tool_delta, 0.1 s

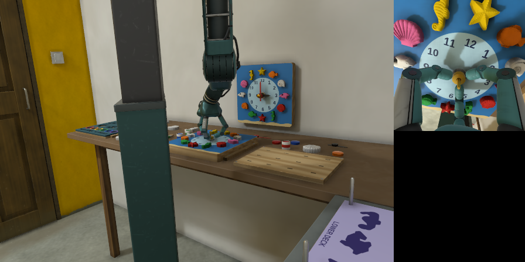R 39 288 1115, 0 100 0, 60 0 -80, 29, tips 0 -23 136, 20 11 136, -20 11 136. Base. Camera 325, -1 22 97, 100 6 0

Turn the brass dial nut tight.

R500500500500500480501t500500500i500500500m499500500 B500500500
